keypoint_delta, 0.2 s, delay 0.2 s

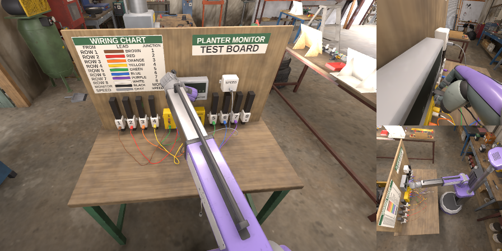R 13 553 846, -4 85 52, 100 5 -1, 0, tips 12 40 121, 16 63 122, 7 32 69, -8 28 63, -17 31 56. Base. Camera 1692, 0 67 74, 100 0 0

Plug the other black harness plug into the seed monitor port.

R503501505492499501492501501t512531482i507465485m500500500r499500499l501500500 B500500500
